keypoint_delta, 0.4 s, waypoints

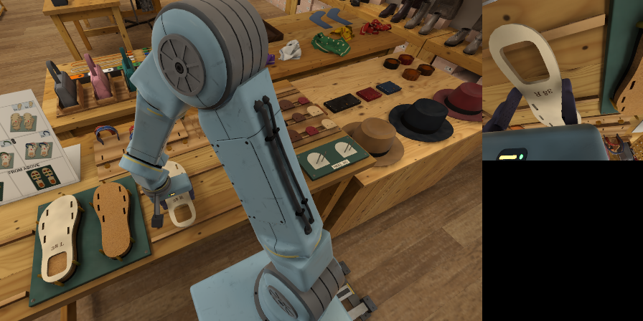R -208 575 320, 0 100 0, -91 0 -41, 66. Base. Camera 625, 0 77 64, 100 0 0

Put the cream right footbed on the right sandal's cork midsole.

R390490453492500495508500504 B500500500
